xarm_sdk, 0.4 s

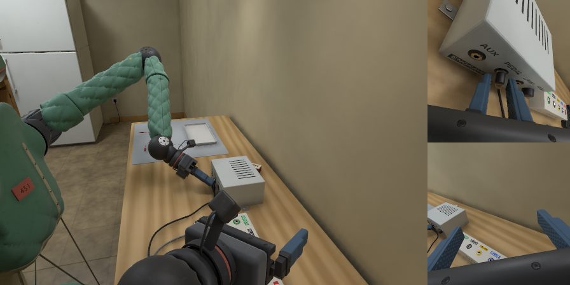R 734 -419 275, 72 66 -21, 69 -71 14, 110. L 697 44 45, 78 -35 -51, 9 -76 65, 24. Camera 618 -721 570, 11 89 -44, 99 -12 0
right.set_servo_cartesian([734.4, -418.6, 275.1, 146.3, -75.1, 77.3])
right.set_gripper_position(850)
left.set_servo_cartesian([697.4, 44.2, 44.5, 128.5, -34.4, 42.0])
left.set_gripper_position(184)

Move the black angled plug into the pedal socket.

right.set_servo_cartesian([734.5, -418.6, 275.1, 146.1, -75.1, 77.5])
left.set_servo_cartesian([675.9, 53.8, 61.0, 128.6, -34.4, 41.4])
left.set_gripper_position(339)
